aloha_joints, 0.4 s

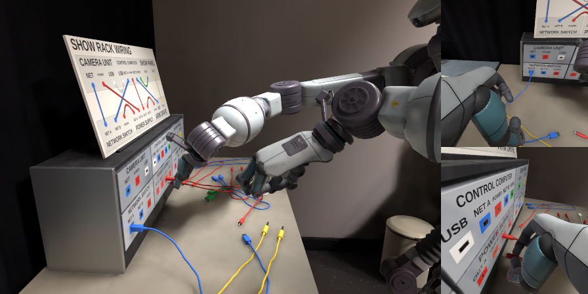R joints 111 3 -97 61 46 -102 157, 929 26 886, 46 -2 -89, 1 -100 3, 0, tips 25 44 133, 28 68 136, 9 56 79. L joints 104 86 -79 128 56 -53 88, 654 350 1010, 20 -43 -88, -91 -42 0, 22, tips 24 -29 133, 25 -87 135, 9 -54 93. Torso joints 421. Base. Camera 698 960 1275, 8 -96 -26, -100 -8 -1
[1.814, 1.493, -1.371, 2.235, 0.985, -0.924, 1.531, 0.18, 0.024, -0.029, 0.133, 0.025, -0.087, 0.135, 0.009, -0.054, 0.093, 1.935, 0.060, -1.700, 1.069, 0.808, -1.772, 2.735, 0.00, 0.025, 0.044, 0.133, 0.028, 0.068, 0.136, 0.009, 0.056, 0.079, 0.421, 0.000, 0.000, 0.000]

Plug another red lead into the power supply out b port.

[1.814, 1.493, -1.372, 2.235, 0.985, -0.923, 1.531, 0.18, 0.024, -0.029, 0.133, 0.025, -0.087, 0.135, 0.009, -0.054, 0.092, 1.933, 0.058, -1.702, 1.064, 0.802, -1.768, 2.735, 0.00, 0.026, 0.048, 0.131, 0.029, 0.064, 0.134, 0.009, 0.056, 0.078, 0.421, 0.000, 0.000, 0.000]
